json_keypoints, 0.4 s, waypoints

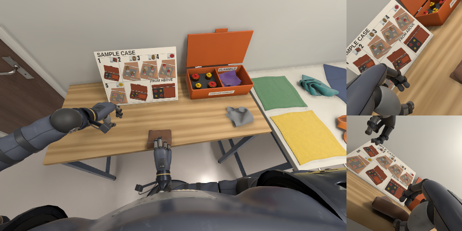R 359 27 882, 82 -4 -58, 58 -3 82, 36, tips 15 20 124, 24 72 125, 7 71 125, -10 40 66, -21 39 60. L 455 201 1003, 8 -3 -100, -90 42 -8, 28, tips 15 -25 124, 23 -68 126, 6 -69 125, -10 -40 66, -22 -39 59. Base. Head -8 58. Camera 118 -9 1526, 52 -7 -85, -14 -99 0
{"right": {"points": [261.3, 32.0, 951.0, 343.0, 27.7, 858.8, 375.4, 26.1, 904.6], "thumb": [14.9, 20.3, 124.5], "index": [23.7, 71.6, 125.0], "middle": [6.5, 71.1, 125.1], "ring": [-9.9, 40.0, 66.3], "little": [-20.9, 38.8, 59.7]}, "left": {"points": [445.3, 205.6, 1122.2, 432.8, 211.6, 1000.6, 476.2, 191.2, 1004.7], "thumb": [15.3, -25.3, 124.1], "index": [23.5, -68.2, 125.5], "middle": [6.4, -68.5, 125.4], "ring": [-9.8, -39.9, 66.0], "little": [-21.7, -39.5, 59.1]}, "base": [0.0, 0.0, 0.000], "head": [-0.139, 1.013]}

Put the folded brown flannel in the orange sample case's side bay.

{"right": {"points": [266.8, 32.4, 952.9, 353.1, 27.9, 867.2, 376.5, 26.8, 900.5], "thumb": [15.9, 28.7, 123.4], "index": [23.7, 69.6, 125.0], "middle": [6.5, 69.1, 124.0], "ring": [-9.9, 40.0, 63.8], "little": [-20.9, 39.3, 58.2]}, "left": {"points": [445.4, 205.5, 1122.2, 432.8, 211.6, 1000.6, 476.3, 191.1, 1004.7], "thumb": [15.2, -25.4, 124.1], "index": [23.3, -67.9, 124.9], "middle": [6.0, -68.5, 124.9], "ring": [-9.9, -40.8, 65.6], "little": [-21.3, -39.5, 58.6]}}
